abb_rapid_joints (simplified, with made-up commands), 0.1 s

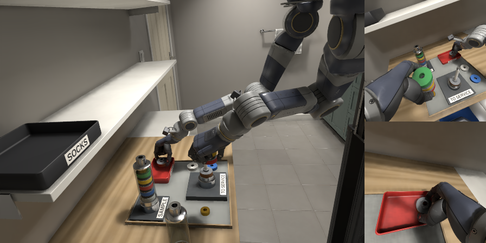R joints 7 29 -27 47 -10 -38 62, 632 -157 45, 14 25 -96, 87 -49 0, 27, tips 15 17 124, 14 74 125, 6 45 63, -10 43 56, -22 42 50. L joints -90 43 115 122 0 -80 -33, 400 103 232, 0 -38 -93, -100 0 0, 41, tips 16 -17 124, 23 -73 125, 6 -74 125, -10 -43 56, -22 -42 51. Torso joints 755. Base. Camera 346 735 632, 18 -90 -40, -98 -15 -10
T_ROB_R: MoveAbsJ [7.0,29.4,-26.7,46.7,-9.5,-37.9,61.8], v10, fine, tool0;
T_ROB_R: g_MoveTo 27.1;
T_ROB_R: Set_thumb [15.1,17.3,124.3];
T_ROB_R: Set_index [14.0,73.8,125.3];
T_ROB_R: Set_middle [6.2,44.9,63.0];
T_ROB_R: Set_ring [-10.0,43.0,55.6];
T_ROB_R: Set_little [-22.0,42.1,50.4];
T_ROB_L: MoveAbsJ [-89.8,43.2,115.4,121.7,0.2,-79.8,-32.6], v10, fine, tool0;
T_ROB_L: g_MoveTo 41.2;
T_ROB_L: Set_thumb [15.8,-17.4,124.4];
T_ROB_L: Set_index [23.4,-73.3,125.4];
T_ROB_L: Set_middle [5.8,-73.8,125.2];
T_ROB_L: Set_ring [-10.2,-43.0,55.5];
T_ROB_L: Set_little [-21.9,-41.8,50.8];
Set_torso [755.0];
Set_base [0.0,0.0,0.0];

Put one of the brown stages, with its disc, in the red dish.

T_ROB_R: MoveAbsJ [5.9,29.9,-26.4,42.9,-11.2,-34.7,64.2], v200, fine, tool0;
T_ROB_R: g_MoveTo 12.0;
T_ROB_R: Set_thumb [17.1,45.0,117.3];
T_ROB_R: Set_index [18.6,46.3,117.3];
T_ROB_R: Set_middle [6.3,44.9,63.0];
T_ROB_R: Set_ring [-9.9,42.5,55.6];
T_ROB_R: Set_little [-21.4,41.3,50.9];
T_ROB_L: MoveAbsJ [-89.8,43.2,115.4,121.8,0.2,-79.8,-32.6], v10, fine, tool0;
T_ROB_L: g_MoveTo 25.8;
T_ROB_L: Set_thumb [17.7,-40.4,119.4];
T_ROB_L: Set_index [22.2,-63.3,123.5];
T_ROB_L: Set_middle [6.5,-61.8,121.3];
T_ROB_L: Set_ring [-10.3,-43.1,55.3];
T_ROB_L: Set_little [-21.2,-40.9,51.5];
Set_base [-0.2,0.0,0.0];
